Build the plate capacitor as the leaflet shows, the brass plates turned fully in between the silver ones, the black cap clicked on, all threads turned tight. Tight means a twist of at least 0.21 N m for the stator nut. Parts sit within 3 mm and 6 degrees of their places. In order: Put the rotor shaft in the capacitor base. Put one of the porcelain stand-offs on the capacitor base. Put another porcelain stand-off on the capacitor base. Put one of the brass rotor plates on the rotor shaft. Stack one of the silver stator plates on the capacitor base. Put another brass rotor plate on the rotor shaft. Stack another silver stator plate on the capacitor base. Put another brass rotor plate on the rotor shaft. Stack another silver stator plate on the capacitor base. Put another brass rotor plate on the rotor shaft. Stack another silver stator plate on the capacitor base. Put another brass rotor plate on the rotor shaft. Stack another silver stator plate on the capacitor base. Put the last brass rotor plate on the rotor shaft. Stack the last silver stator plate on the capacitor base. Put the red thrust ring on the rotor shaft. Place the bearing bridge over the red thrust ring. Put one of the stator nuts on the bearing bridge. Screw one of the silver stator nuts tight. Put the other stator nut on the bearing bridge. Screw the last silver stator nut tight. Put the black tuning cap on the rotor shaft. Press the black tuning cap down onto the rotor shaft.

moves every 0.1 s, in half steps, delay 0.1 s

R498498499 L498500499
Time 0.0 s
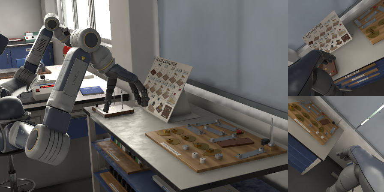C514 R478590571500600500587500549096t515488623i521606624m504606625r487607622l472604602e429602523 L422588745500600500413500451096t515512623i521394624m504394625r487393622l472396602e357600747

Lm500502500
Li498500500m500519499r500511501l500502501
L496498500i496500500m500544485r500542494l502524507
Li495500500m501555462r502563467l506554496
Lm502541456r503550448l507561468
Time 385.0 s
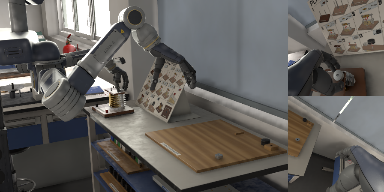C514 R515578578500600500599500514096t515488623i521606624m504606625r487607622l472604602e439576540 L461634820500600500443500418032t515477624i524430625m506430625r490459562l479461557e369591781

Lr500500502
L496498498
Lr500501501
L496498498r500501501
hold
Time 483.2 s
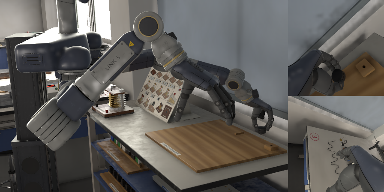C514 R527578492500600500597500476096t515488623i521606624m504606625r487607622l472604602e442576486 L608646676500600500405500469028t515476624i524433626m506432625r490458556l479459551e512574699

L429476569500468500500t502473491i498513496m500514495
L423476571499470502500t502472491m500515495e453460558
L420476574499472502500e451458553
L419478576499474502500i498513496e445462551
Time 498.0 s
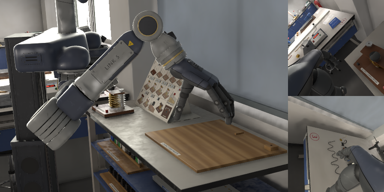C514 R527578493500600500597500475096t515488623i521606624m504606625r487607622l472604602e443576486 L419606815500600500520500402060t515491625i523416625m506416625r490460566l479461560e450602735

hold
hold
L498500499
hold
L498502499
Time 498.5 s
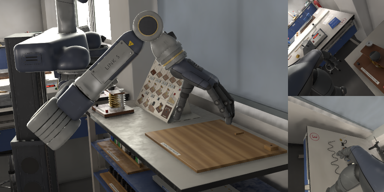C514 R527578493500600500597500475096t515488623i521606624m504606625r487607622l472604602e443576486 L418606815500600500520500402060t515491625i523416625m506416625r490460566l479461560e450602736

hold
hold
hold
L503504503500510500500t500496500i500505500m500505500
L508512508500522500500
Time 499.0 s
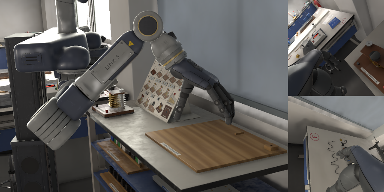C514 R527578493500600500597500476096t515488623i521606624m504606625r487607622l472604602e443576486 L419606815500600500520500402060t515491625i523416625m506416625r490460566l479461560e450602735

L509516510500530500500t499495500i500505500m500505500
L510518511500536500500t499496500i500504500m500504500
L512518512501538498500t500498500i500501500m500501500
L512520512501536498500t501489499i500506499m500505499r500500498l500499498
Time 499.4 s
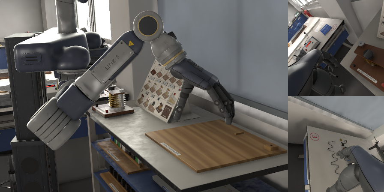C514 R527578493500600500597500476096t515488623i521606624m504606625r487607622l472604602e443576486 L421610817499600500499500400049t515486625i523422626m506421625r490460566l479461560e448602736

L512520512500536500500t500497500i500502500m500502500r499500500l500500499
L512518512500536500500t501487498i500507499m500507499r500500498l500500498
L512518512501536498500t500504500i500498500m500498500r500500501l501500501
L512520514501536498500
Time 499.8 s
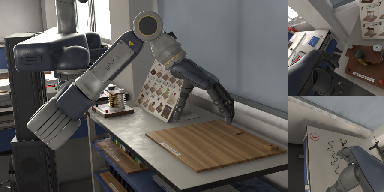C514 R527578493500600500597500476096t515488623i521606624m504606625r487607622l472604602e443576486 L424614820499600500471499404037t515478624i523426625m506426625r490460565l478461559e444600737

L512518514501538498500m500496501
L512518512500536500500
L511516509500530500500
L508512506501524498500
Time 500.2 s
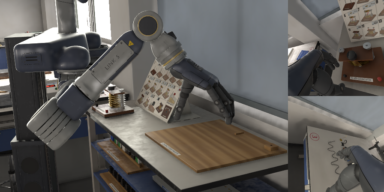C514 R527578493500600500597500476096t515488623i521606624m504606625r487607622l472604602e443576486 L427619823500600499445499416044t515483624i523424625m506423625r490460566l479461560e439594738

L505506504503514499500
hold
L499500497500500500500
hold
